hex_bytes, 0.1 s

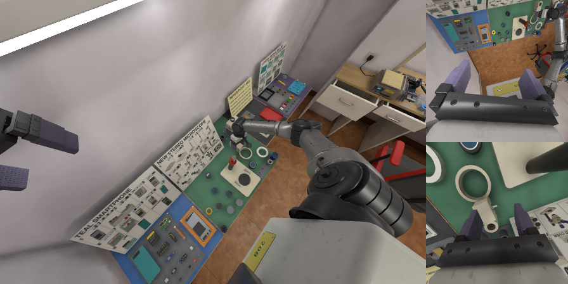R 165 844 412, 6 96 -26, -79 -11 -61, 62. L -277 218 78, 27 96 5, 82 -26 50, 94. Base. Camera 971, 0 89 46, 100 0 0

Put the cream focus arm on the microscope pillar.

7B8789861871742767566800800800800800800000800800800
